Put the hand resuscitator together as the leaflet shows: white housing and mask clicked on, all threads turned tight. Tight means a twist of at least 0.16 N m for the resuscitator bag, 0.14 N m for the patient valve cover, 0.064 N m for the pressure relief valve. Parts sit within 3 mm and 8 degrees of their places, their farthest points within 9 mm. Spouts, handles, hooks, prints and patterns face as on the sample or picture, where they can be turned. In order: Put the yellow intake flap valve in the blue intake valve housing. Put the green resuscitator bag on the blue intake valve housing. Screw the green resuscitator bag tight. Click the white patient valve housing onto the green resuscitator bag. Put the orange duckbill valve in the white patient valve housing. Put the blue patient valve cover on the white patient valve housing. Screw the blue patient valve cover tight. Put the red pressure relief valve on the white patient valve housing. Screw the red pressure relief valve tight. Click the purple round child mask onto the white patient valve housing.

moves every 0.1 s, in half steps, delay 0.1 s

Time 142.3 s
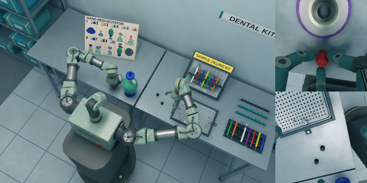C562 R578878428500600500403500476142t500418647i571541647m429541647e591835360 L469913475500600500597500524026t500520647i518490646m482489646e403850500

Lt500495500i496502500m504503500
Lt500499500i496502500m500501500
Lt500496498i496503498m505503498
Lt500488494i486508492m515509492
Lt500484492i482511488m520512488
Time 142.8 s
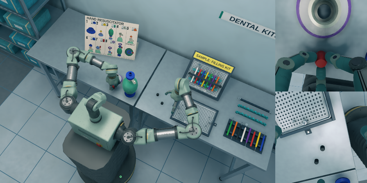C562 R578878428500600500403500476142t500418647i571541647m429541647e591835360 L469913475500600500597500524018t500516647i514492647m484491647e403850500

hold
R496496500500498500500
R491496505500492502500 L498494500i483509490m518511489
R481496512499482506500 L498488500
R463498526500462514500 L498472498500496498500
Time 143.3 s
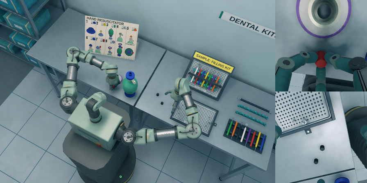C562 R577878428499600500403499474142t500418647i571541647m429541647e591835360 L469913475500600500597500524016t500515646i513492646m485491646e403850500

R445498543501442522500 L500452498500490498500
R426496557504422532500 L504424496500476500500
R413496568508408537500 L507400495500460500500
R406496573515398543500 L513378490500440500500
R402498576519396544500 L519364488500422500500
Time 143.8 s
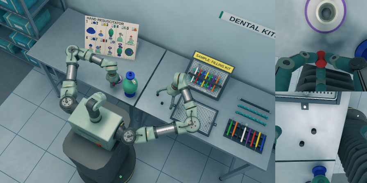C562 R566878437483598498424485436142t500418647i571541647m429541647e590834370 L470902475500600500593500537016t500515646i513492646m485491646e403844499

R402498576527396545500 L520354486500412500500
R402498578532398547500 L522350485500406500500
R402498578538400548500 L522350485500404500500t500483491i481510488m520513486
R400498578542404548500 L522350483500404500500t500481489i479512486m523515484
R400498578548406549500 L522350483500402500500t500480488i476513484m525516482
